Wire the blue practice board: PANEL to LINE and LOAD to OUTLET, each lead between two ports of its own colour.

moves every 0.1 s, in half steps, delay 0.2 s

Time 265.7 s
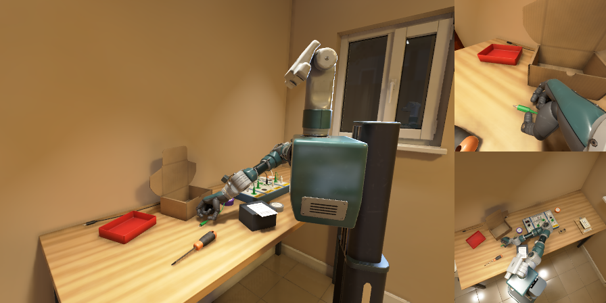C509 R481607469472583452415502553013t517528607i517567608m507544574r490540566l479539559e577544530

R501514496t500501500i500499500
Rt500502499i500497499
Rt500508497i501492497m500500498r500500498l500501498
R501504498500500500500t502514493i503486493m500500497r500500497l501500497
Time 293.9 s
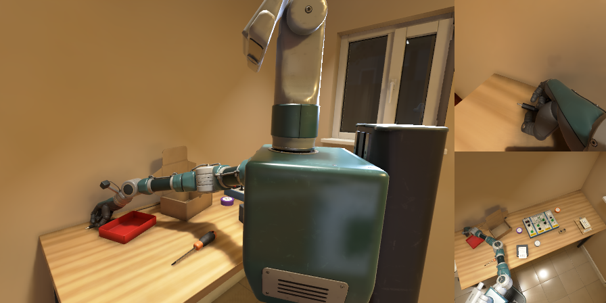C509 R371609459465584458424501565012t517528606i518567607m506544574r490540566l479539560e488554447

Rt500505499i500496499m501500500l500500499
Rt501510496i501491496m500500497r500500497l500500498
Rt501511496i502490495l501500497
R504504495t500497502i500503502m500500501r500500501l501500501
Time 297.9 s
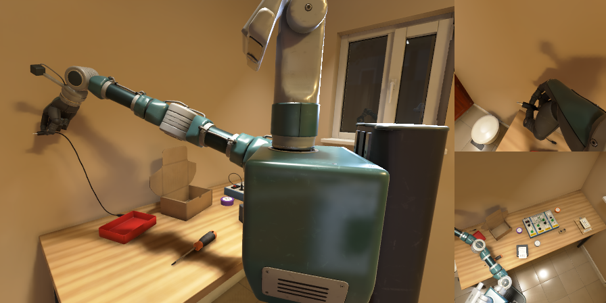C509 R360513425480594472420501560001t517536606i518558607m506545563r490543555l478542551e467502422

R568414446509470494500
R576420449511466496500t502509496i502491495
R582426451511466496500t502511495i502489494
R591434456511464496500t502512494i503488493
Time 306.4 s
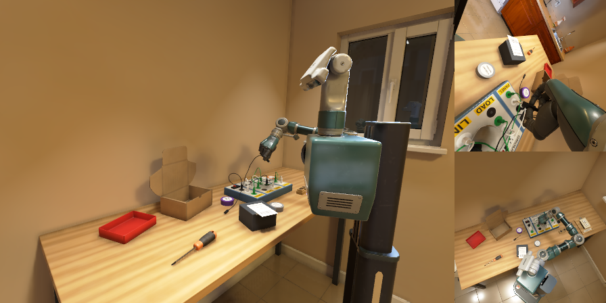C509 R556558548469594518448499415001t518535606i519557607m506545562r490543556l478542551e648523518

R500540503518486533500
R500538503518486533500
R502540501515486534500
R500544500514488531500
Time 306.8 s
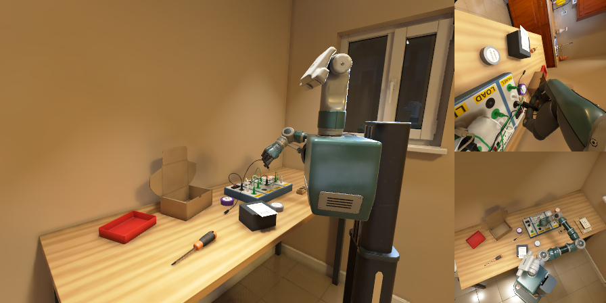C509 R556566550447581525455499411001t518535606i519557607m506546562r490543556l478542551e654531512

R497558500511490526500
R496568499507494518500
R496568499503496510500
R498556499
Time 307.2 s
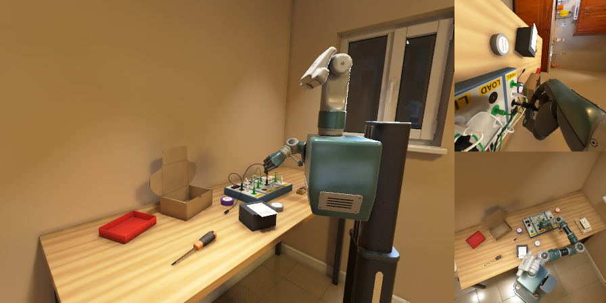C509 R556575551429565527463499407001t518535606i519557607m506545562r490543556l478542551e657541507

R498532499t500509495i501493496
Rt500508496i501493497
hold
hold
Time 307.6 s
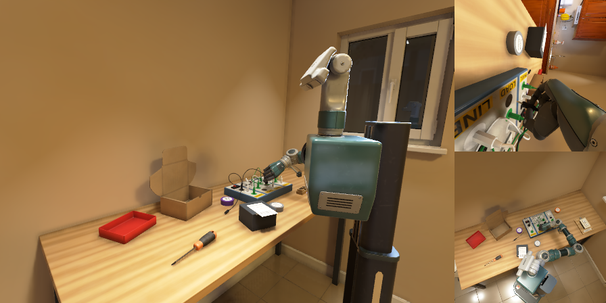C509 R555586551426562527465498406001t518535606i519557607m506545562r490543556l478542551e656546506

hold
hold
R497500498
R496500499
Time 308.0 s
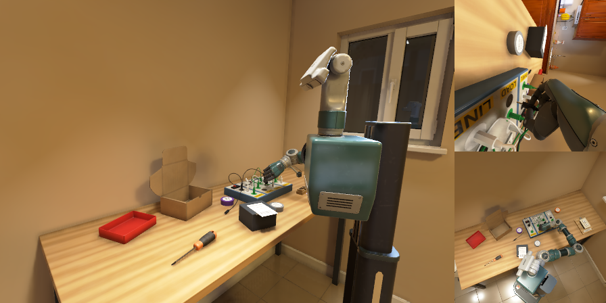C509 R555586551426562527465498406001t518535606i518558607m506545562r490543556l478542551e656546506

hold
hold
hold
R498504496503500510500
R498510496504500521500
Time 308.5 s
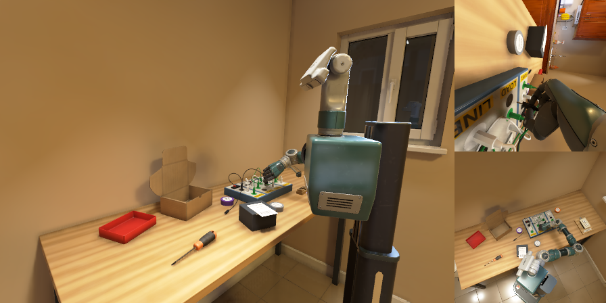C509 R555586551426562527465498406001t518535606i518558607m506545562r490543556l478542551e656546506

R501514496506500529500
R501514496506500529500
R500514497506500519500
R498514496503500510500
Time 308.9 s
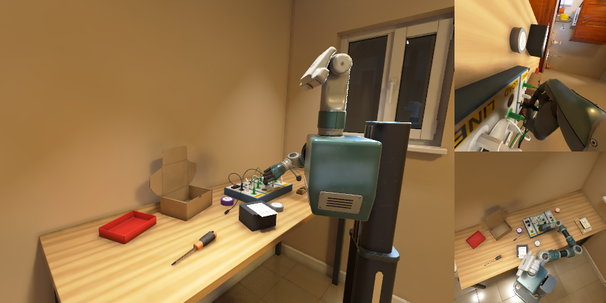C509 R555587551419552528465496406001t518535606i518558607m506545562r490543556l478542551e656552503

R498514499
R498514499
R498512499
R500512497
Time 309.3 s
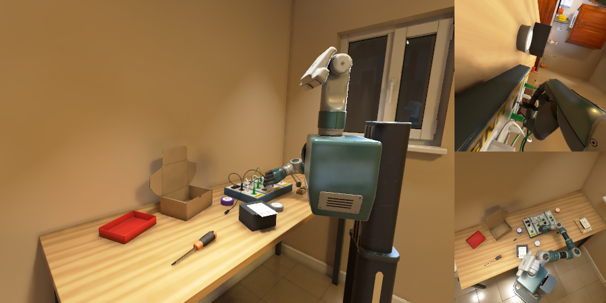C509 R555590551415543529465495406001t518535606i518558607m506545562r490543556l478542551e656558500

R500512497t502509495i502491495
Rt503511495i502490494m500500501
Rt504513494i503488493
Rt504514492i503487492
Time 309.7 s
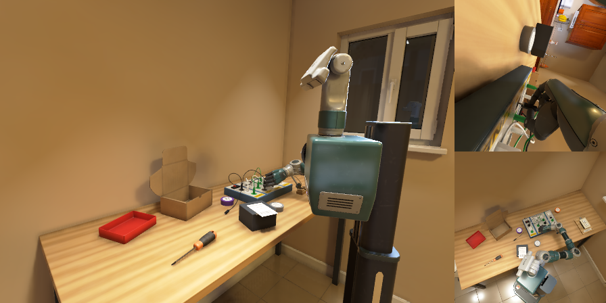C509 R555592550415543529465495406001t516536605i518558607m506545562r490543556l478542551e656559500

Rt504516491i503485490
Ri502484490
R498498499
R498492499
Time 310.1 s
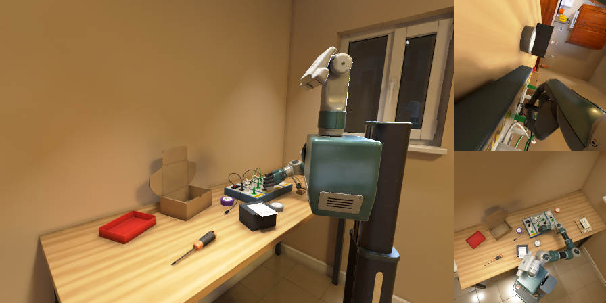C509 R555592551415543529465495406000t516536605i518557607m506546563r490543556l478542551e656559500

R498488499
R497486498t503514492i503487492m500500499
R498490496t502510495i502491495l500500499
Rt501507497i501493497
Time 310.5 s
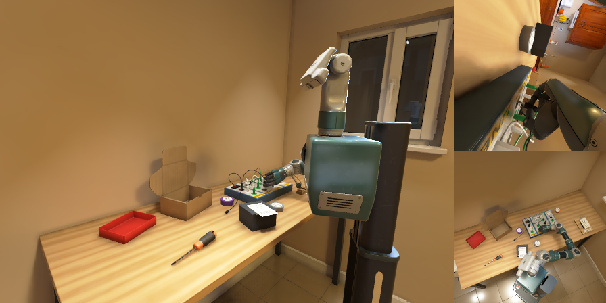C509 R555591551415543529465495406000t518536606i519557607m506546563r490543556l478542551e656558500

Rt501507497
Ri501493496
Rl500500501
R498500499
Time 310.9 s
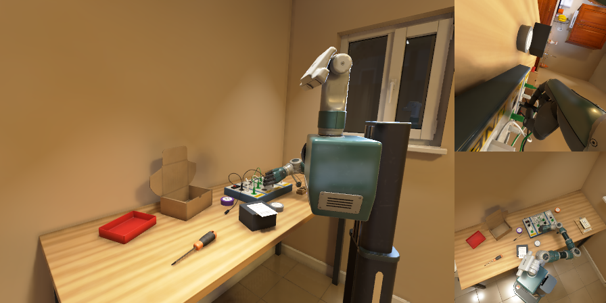C509 R555590550415543529465495406001t518536606i518557608m506545562r490543555l478542550e656558500

R499506502
R498510503
R497512500
R498510499
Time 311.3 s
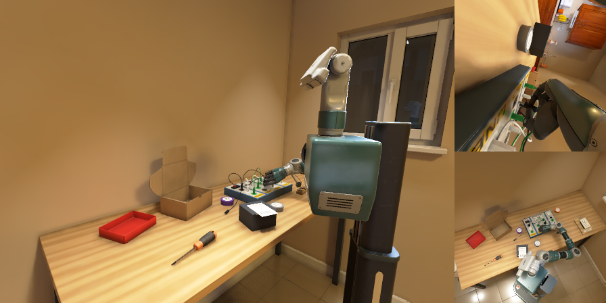C509 R555590551415543529465495406001t518536606i519557608m506545562r490543555l478542551e656558500

R498510499
R498508499
hold
Rt501508496i501491495m500500501
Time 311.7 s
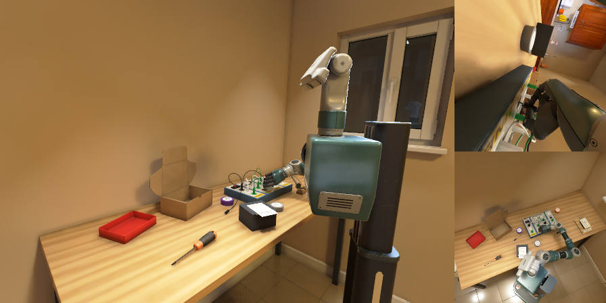C509 R554592551415543529465495406001t518536606i519558608m506545562r490543555l478542551e655559500

Rt502510495i502490494l501500500
Rt502512494i503488493
Rt502514492i503486491
R501506498498500496500t503521486i503479483r500500501
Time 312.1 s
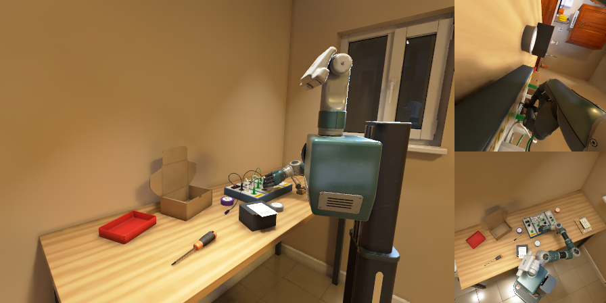C509 R554593551415543529465495406001t518536606i518558608m506545563r490543555l478542551e655559500

R503512502496500489500t504523484i500476479
R503514500495498484500t505522486i504477482r499500500
R503518500496498485500t505524484i506476481
R503520500496500489500
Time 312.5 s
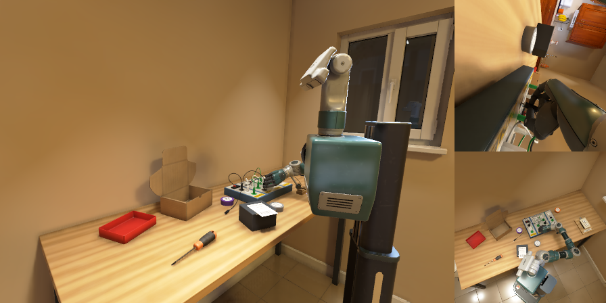C509 R555594551416546529465495406000t517537605i518558608m506546563r490543556l478542551e655558501

R504524501498500493500i506475480
R504524501
R502518501500500497500
Rt506524483i506475481
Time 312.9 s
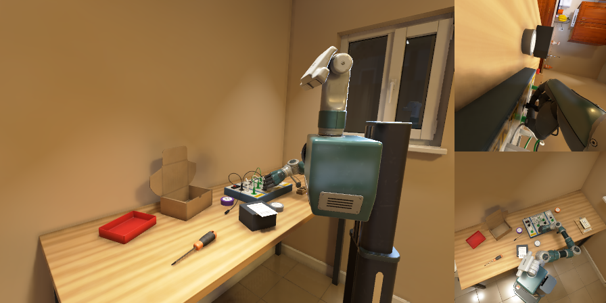C509 R555596551419553527466495406000t515537605i518559608m506546563r489543556l478542551e655556504

hold
hold
R500506500
R498498499
R498494499
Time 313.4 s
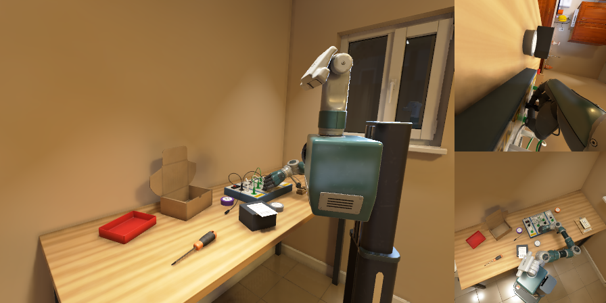C509 R555596551419553526466494406000t515538605i518559608m506546563r489543556l478542551e654556504

R498492499
hold
R498496499
hold
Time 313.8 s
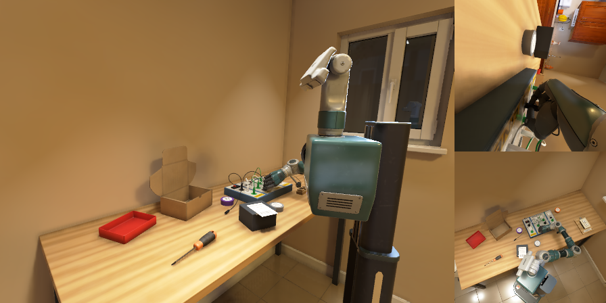C509 R555596551420554526466495406000t516537606i518559609m506546563r489543556l478542551e655555504

hold
R500498497
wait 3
Rt503516490i504483489
Rt501503499i501497499
Rt500499500i500501500
R498500499t500498500
Rt500498500i500502500
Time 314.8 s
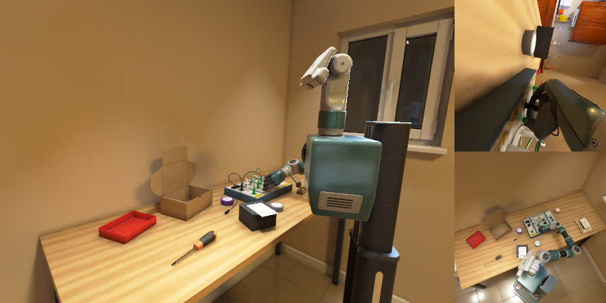C509 R555596551420554527465495406000t516537606i518559609m506546563r489543556l478542551e655555503

Rt500497500i500502500
Rt500496500i499504499
hold
Ri500501499m500499504r500499502l500499501
Rt501500501m500500506r500498506l501498505
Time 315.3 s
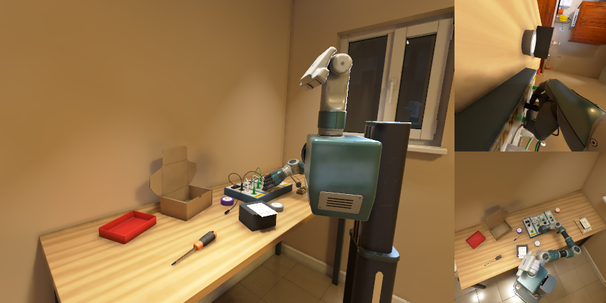C509 R555596551420554526465495406006t516533606i518562609m506546563r489543556l478542551e655555503

R502490497t501496501i500503500m500500506r500499504l500499504
R513468492t501496500m500500506r500498506l500499503
R523442490501500498500m500499505r500499505l501498503
R523416490m500499504r501498503l501499503
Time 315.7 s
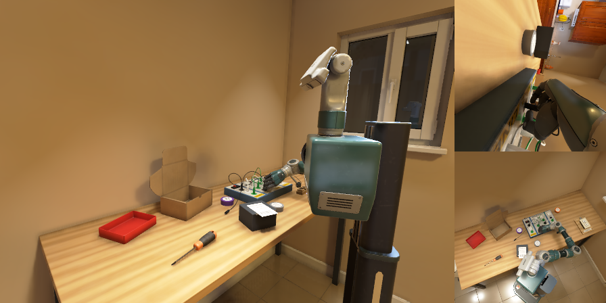C509 R555595551420554526466495406009t517531607i518564608m506545568r490542560l478540555e655555503

R515400494501500496500r500500502
R507392500497500490500l501500502
R500390510495500484500r500500501l500500502
R495390524493500480500r500500501
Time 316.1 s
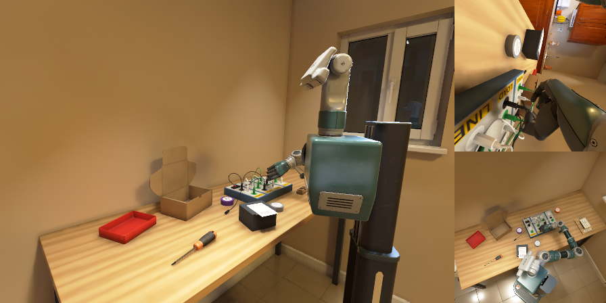C509 R560580549421555527465496406013t517528606i518567608m506544574r490540565l479539558e659549500

R496396539492500477500
R501410558491506476500
R509428574490512473500t500504501i500495500
R518450589490518473500
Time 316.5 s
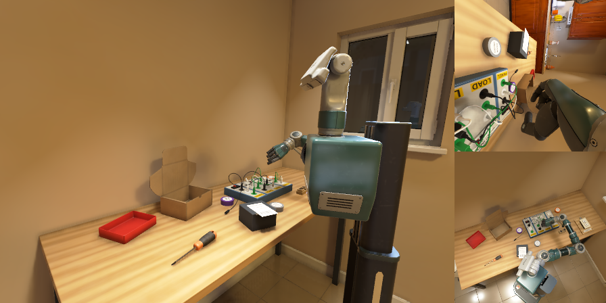C509 R560559554429566524465496406013t517528606i518567608m506544574r490540566l478539560e656538508

R526472595489520474500t500504500i500495500
R531494598490522477500i501494500
R532514597490522477500i501494500
R531536591490522477500t500502500
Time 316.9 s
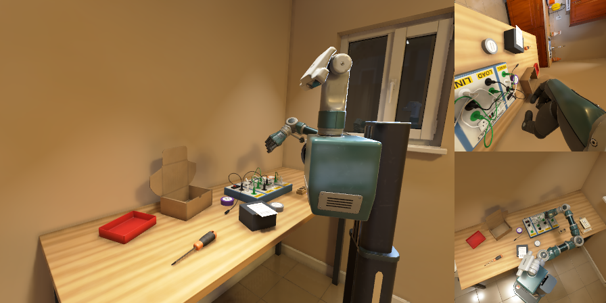C509 R564549571445580525455497411007t517531607i518563608m506544574r490540566l478539560e647528520

R527556580492522481500t500503500
R523578565496524489500t500503500
R520592547499524494500t501503500
R514602528501524498500t501501498i501497498r500500499l501500499
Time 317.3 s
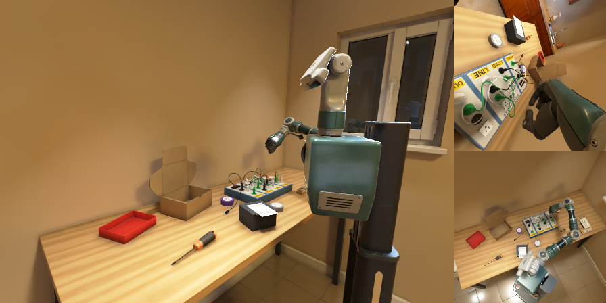C509 R571555590461589525442497418002t517534606i519557608m506544574r490540566l478539560e636525528

R506602515503518500500t500499500i500500499r501500500l501500500
R502596504503512500500t500501499i500499499r500500499
R498582499t500505498i500496498m500500498r500500498l500501498
R498566496503502500500t501509496i501492496m500500497r500500497l501500497
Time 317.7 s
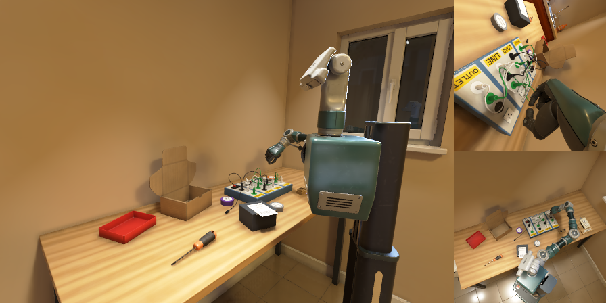C509 R573575597467590530430498428000t518536605i519555607m506544574r490540566l479539559e636527528

R498546496t500500501i500502501m500500501r500500501l500500501
R499524494m500500502l500500502
hold
hold
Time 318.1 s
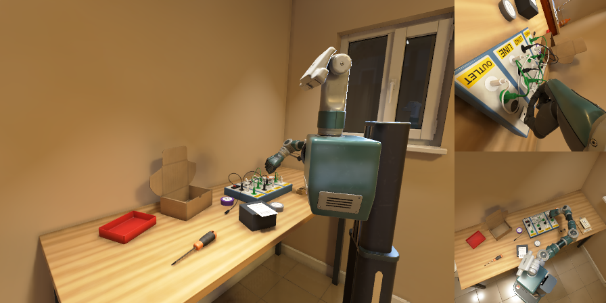C509 R573589598468589532428499430000t518540604i519552606m507544572r490540564l479539558e636530528

hold
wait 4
R501510496
R499522494
R499530494
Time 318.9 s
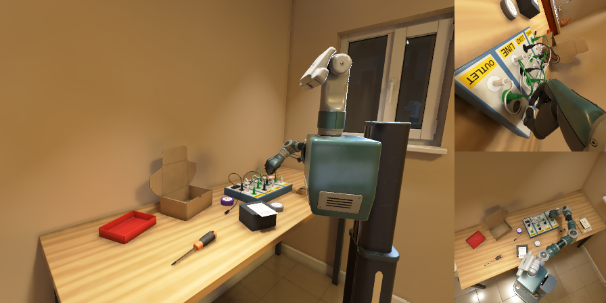C509 R573590598468589532428499430000t518537606i519556608m507544574r490540566l479539560e636530528

R501532496
R500528497
R498520499
R493510502
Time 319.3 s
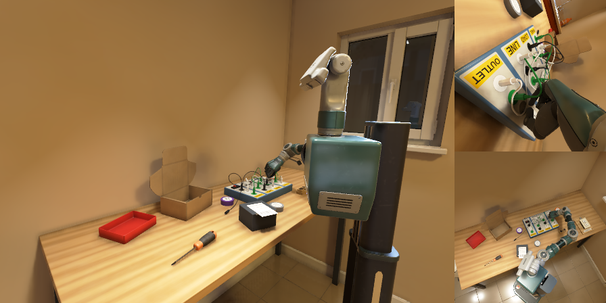C509 R574596597468589532428499430000t518537606i519556608m507544574r490540566l479539560e635531529

R490506507
R484502511
R483500512
R486498512
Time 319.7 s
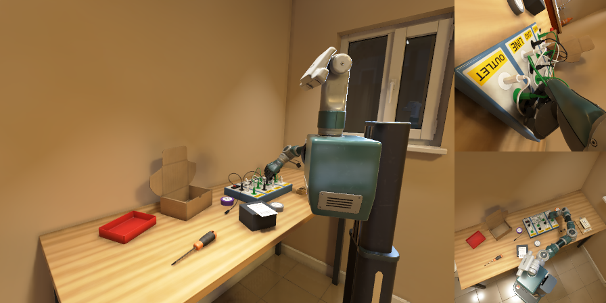C509 R573599598468589532428499430000t518537606i519556608m507544574r490540566l479539560e633531530

R488498509i499500501
R494494501
R499490494t499500501
R508480489
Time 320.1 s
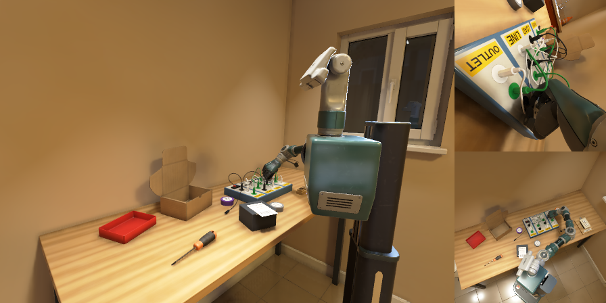C509 R570599601468589532428499430000t518538606i519556608m507544574r490540566l479539560e630532532

R511468486i500500499
R510458487
R507458490
R502472494
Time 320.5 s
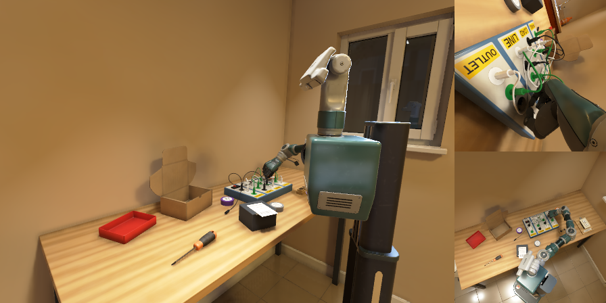C509 R571595600468589532428499430000t517537607i518557608m507544574r490540566l479539560e632531531

R501486496
hold
hold
hold
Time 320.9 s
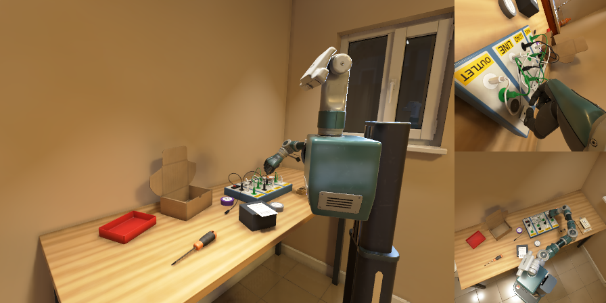C509 R572589599468589532428499430000t517538607i519557608m507544574r490540566l479539560e634530529

R500470497t500494500i499506500
R501440496t500489501i498511500
R499408492500506500500t499486499i498514500
R496394489500514500500t500490499
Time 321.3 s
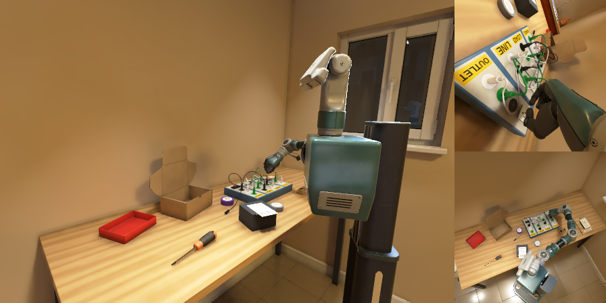C509 R572586599468589532428499430002t517535607i518560608m507544574r490540566l479539560e635530529

R489396482501526498500
R482410471500534497500t500498500
R473426460495538496500
R463438452489538494500
